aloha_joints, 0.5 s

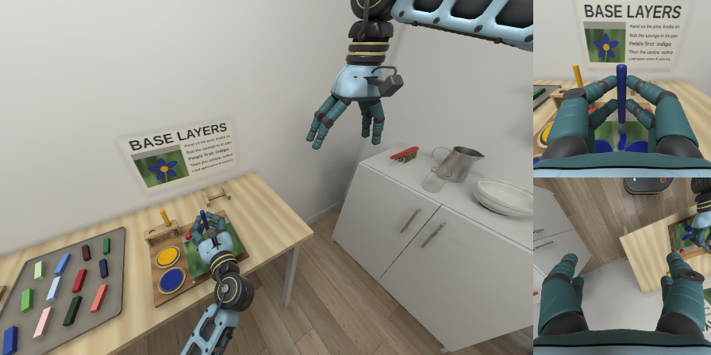R joints 151 33 -130 77 -44 102 121, 464 -233 387, 0 0 -100, 0 100 0, 112, tips 19 -66 131, 19 66 131, -19 66 131, -19 -66 131. L joints -4 0 -40 113 -82 -64 157, 506 111 124, 93 38 0, 38 -93 0, 7, tips 19 11 131, 19 -12 131, -19 -12 130, -19 11 130. Torso joints 633. Base. Camera 138 -15 547, 79 -12 -60, -16 -99 0
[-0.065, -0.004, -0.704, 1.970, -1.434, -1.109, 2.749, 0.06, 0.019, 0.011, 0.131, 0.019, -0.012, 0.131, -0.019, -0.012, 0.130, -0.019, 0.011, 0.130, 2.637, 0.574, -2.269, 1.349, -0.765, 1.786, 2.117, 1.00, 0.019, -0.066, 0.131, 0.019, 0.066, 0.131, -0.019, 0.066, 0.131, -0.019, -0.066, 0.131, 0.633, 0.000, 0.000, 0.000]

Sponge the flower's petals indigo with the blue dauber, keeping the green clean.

[-0.122, 0.022, -0.733, 2.024, -1.468, -1.127, 2.757, 0.00, 0.019, -0.002, 0.125, 0.019, 0.010, 0.119, -0.019, 0.009, 0.120, -0.019, -0.010, 0.119, 2.636, 0.574, -2.269, 1.348, -0.764, 1.786, 2.117, 1.00, 0.019, -0.066, 0.131, 0.019, 0.066, 0.131, -0.019, 0.066, 0.131, -0.019, -0.066, 0.131, 0.633, 0.000, 0.000, 0.000]
